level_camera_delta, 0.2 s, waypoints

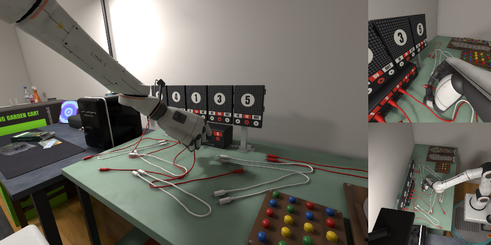R 34 258 622, 22 81 54, 90 5 -43, 0, tips 25 52 155, 26 79 157, 9 64 90, -14 61 81, -31 59 73. Base. Camera 1097, -2 28 96, 100 6 0

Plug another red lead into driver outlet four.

R502502508501517512500t500505498i501494497m500500500r500500500l500500500 B500500500
